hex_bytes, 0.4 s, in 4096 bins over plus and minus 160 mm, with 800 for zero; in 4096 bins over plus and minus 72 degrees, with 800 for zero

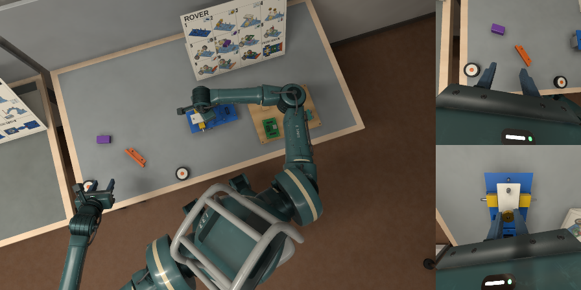R -50 1123 322, 1 100 -1, -52 1 86, 23. L -410 1034 39, -6 79 62, 100 0 9, 50. Base. Camera 2008, 0 99 17, 100 0 0

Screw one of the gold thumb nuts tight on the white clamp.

7FE7FD7F5802800D55DE48008008008008008008AE800800800
